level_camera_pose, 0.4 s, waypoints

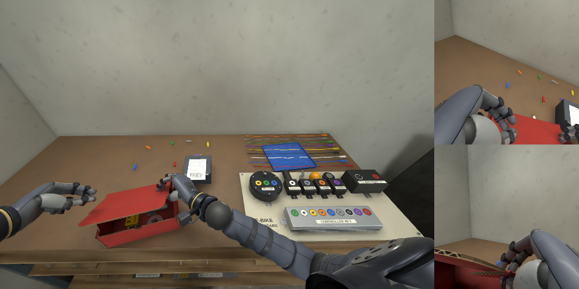R -188 473 323, -82 55 14, -22 -54 81, 3, tips 10 38 123, 22 52 122, 2 60 124, -10 43 56, -22 42 51. L -332 381 242, 62 67 41, 63 -11 -77, 2, tips 16 -40 123, 23 -57 125, 6 -56 125, -10 -40 66, -21 -39 60. Base. Head -22 40. Camera 1428, 0 64 77, 100 0 0
R453618331418555514478446581003t500500500i500500500m500500500r500500500l500500500 L417595311562567541563489423002t500500500i500500500m500500500r500500500l500500500 B500500500 E500500

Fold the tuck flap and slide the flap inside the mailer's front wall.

R453620331418556513478448582000t511527488i499495498m504481490l501499500 L436593311580556522542475413006t500503501i500499501m500498500 E501500
